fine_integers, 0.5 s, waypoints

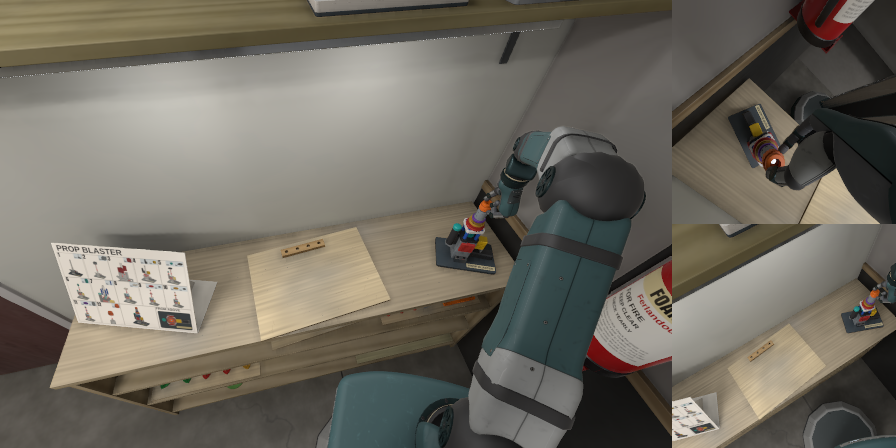R 672 -149 287, 56 23 -80, -73 -31 -60, 14, tips 15 26 124, 15 67 126, 6 44 69. Base. Head 11 51. Camera 13 187 927, 62 12 -78, 19 -98 0
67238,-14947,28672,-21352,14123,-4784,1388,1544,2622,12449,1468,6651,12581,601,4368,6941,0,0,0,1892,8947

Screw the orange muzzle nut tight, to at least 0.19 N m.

67249,-14362,28465,-18285,18805,-6261,44,1694,3252,12329,1617,5844,12356,586,4375,7006,6,0,-1,1886,8947
